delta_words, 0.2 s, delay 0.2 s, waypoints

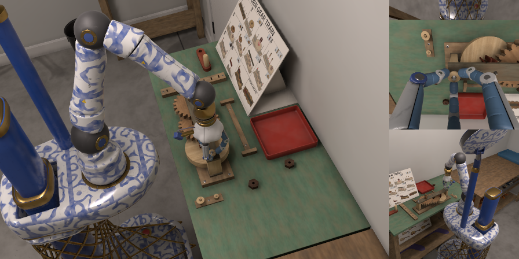R -94 1122 874, 0 100 -1, 26 1 96, 21, tips 0 -19 146, 16 9 145, -16 9 145. Base. Camera 2092, -10 75 65, 99 13 0

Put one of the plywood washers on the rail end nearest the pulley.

R down 9 tipaway 0 close 14t500506497i492496497m509496497 B500500500
